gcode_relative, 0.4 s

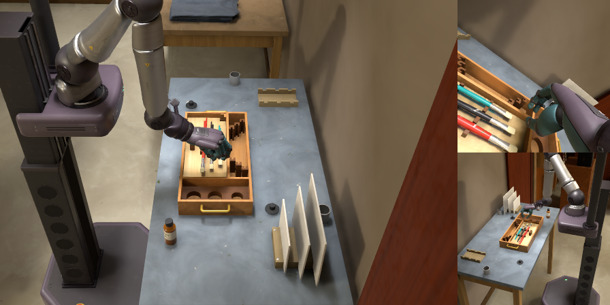R 455 -86 118, 29 2 -96, 96 -1 29, 15, tips 15 32 124, 24 62 125, 7 62 125, -10 40 66, -21 39 59. Base. Camera 446 -1165 1108, 3 74 -67, 100 -2 2

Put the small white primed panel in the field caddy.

G91 G1 X59.7 Y-89.6 Z19.0 A-0.1 B0.1 C0.1 S14.9
M100 (little) -0.4 -0.3 0.9
